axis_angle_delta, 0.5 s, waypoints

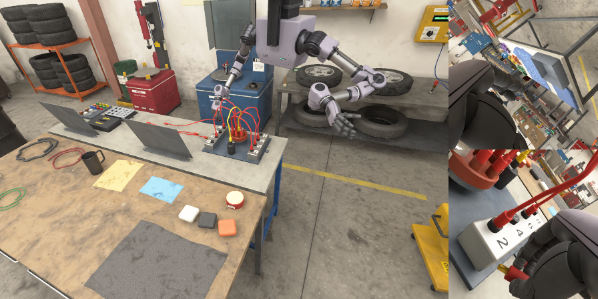R 251 -379 97, 27 -3 -96, 72 67 18, 10, tips 15 34 124, 22 59 125, 5 59 124, -12 43 56, -28 40 51. L 319 585 446, -25 95 -18, -93 -19 30, 96, tips 15 12 123, 26 -105 124, 5 -106 125, -16 -106 122, -40 -102 103. Base. Camera 1274 827 1019, -52 -59 -61, -71 70 -8

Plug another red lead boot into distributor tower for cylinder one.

right position: -5.7 8.5 1.0; rotation: -0.48 -0.64 0.59 21.5; gripper: 0.0; thumb: 0.2 2.0 -0.7; index: -0.1 -1.1 -0.4; middle: 0.0 -0.8 -0.4; ring: 0.0 0.0 0.0; little: 0.0 0.0 0.0
left position: 0.0 0.0 0.0
base: 0.0 0.1 -0.1
